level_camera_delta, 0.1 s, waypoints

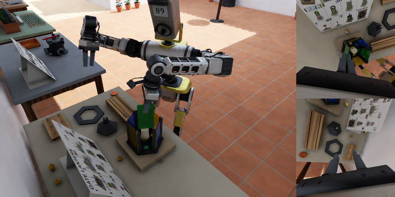R -322 485 922, -14 92 -36, -34 -39 -85, 42. L -19 544 620, -21 98 -3, -13 0 99, 2. Base. Camera 873, -1 62 79, 100 1 0

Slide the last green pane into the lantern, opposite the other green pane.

R500500499 L500512500500501500498 B500500500
